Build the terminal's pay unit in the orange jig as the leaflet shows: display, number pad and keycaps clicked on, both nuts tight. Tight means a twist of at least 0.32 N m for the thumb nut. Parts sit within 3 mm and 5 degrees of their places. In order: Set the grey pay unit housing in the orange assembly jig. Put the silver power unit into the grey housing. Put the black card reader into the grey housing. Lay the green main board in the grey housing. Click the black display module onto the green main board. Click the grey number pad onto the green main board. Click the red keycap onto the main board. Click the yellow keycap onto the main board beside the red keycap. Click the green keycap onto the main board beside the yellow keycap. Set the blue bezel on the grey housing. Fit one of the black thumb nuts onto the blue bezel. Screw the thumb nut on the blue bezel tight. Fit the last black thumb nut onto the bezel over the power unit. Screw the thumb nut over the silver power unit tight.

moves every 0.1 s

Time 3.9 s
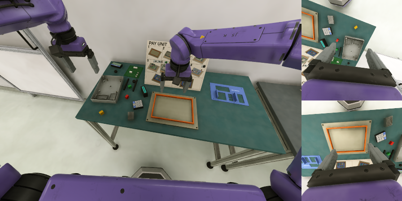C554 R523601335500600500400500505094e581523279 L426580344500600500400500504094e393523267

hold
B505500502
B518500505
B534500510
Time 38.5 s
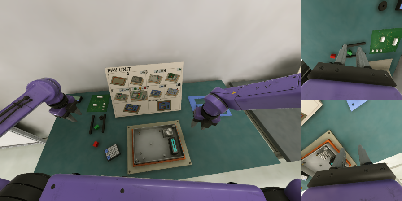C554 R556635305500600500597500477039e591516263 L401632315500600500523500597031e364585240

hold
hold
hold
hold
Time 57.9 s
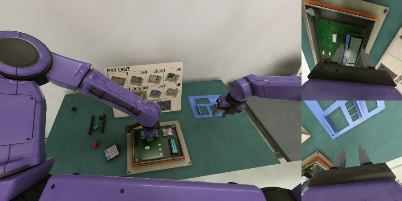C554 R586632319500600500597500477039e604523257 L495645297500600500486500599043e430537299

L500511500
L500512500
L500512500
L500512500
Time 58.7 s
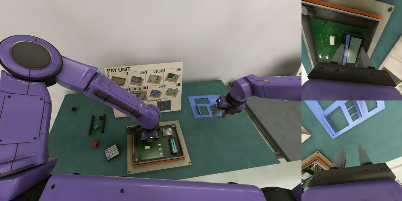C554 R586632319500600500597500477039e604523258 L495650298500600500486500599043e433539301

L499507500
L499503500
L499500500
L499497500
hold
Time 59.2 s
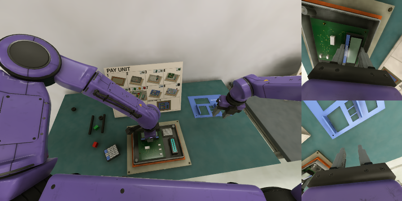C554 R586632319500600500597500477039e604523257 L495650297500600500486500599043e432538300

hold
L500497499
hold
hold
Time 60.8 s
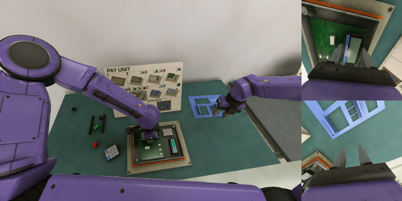C554 R586632319500600500597500477039e604523257 L495650297501600500486500599053e432539300

L500483500
L500470500
L499463499e484483488
L500464499e484484489
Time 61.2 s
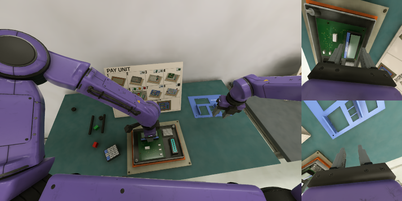C554 R586632319500600500597500477039e604523257 L495642297501600500486500599053e429535297

L499470499e487488491
L500482500e493493494
Le497496497
L500497500
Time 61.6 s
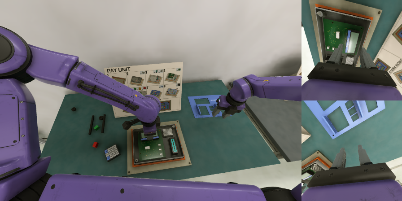C554 R586632319500600500597500477039e604523258 L495635297501600500486500599053e426532295

hold
hold
hold
B500500505
B500500516
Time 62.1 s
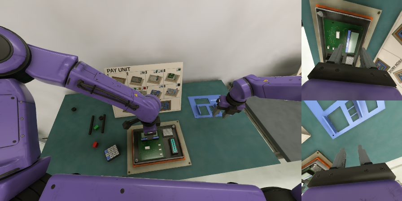C554 R586633319500600500597500477039e604523258 L495635297501600500486500599053e426532295

B500500528
B500500530
B499500519
B492500513
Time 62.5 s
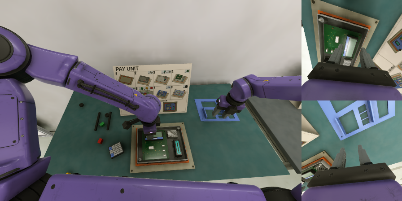C554 R586632319500600500597500477039e605523257 L495635297501600500486500599053e426532295

B478500520
B462499536
R498497495 B450498549
L496498495 B445497554
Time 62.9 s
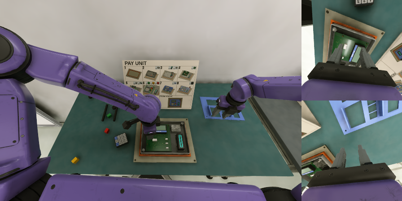C554 R586633319499600500597501477039e603523257 L495635297500600499486501599053e425532294

B448497551
B458498541
B474499524
R504503504
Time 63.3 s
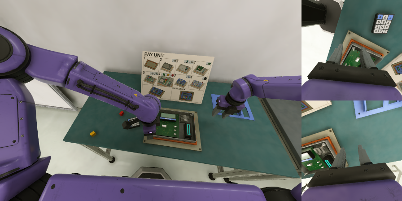C554 R586632320500600501597500477039e605523259 L495635298501600500486500599053e426532297

R503503504 L502501504
hold
L500500501
hold
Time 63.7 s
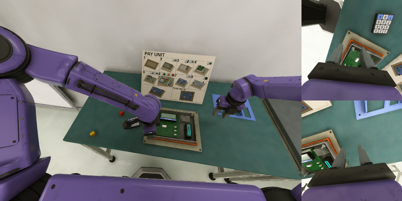C554 R586633319500600500597500477039e604523257 L495635297501600500486500599053e426532294

hold
hold
hold
hold
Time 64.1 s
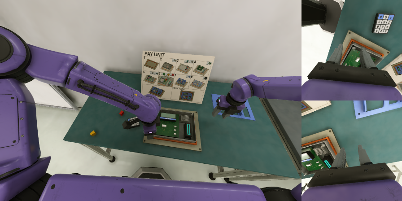C554 R586633319500600500597500477039e604523257 L495635297501600500486500599053e426532295

hold
hold
R509500503 L494501505500499500504
R519502509 L488502513500498500514
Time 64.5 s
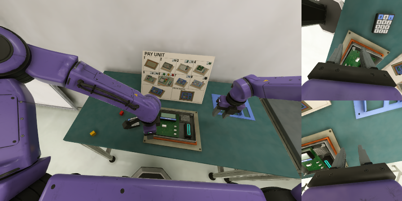C554 R587633319500600500597500477039e605524258 L495635298501600500486500599057e425532295

R534504517500499500500 L477504525500496500500
R546505523500499500497 L470505534500495500511
R556506527 L463506540500493501500e467511498
R561506529500499499500 L460508543500493501507
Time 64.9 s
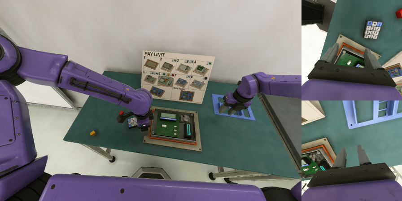C554 R599634326499600500597501478036e609529259 L487636307501600500481500598078e418534295

R563506530 L461515541500493501500
R563506531500499499500 L466522536500494501500
R563506531e507528521 L476526525
R563507531501498500497e504530524 L486525515501497501500
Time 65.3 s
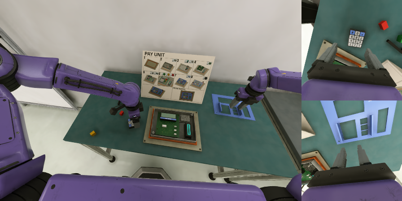C554 R619636335500600499598500479036e612537264 L476642318500600499474501597085e410539295

R561512529501498500497 L494519506
R555517526 L498513502
R541521519 L499507500
R526522512
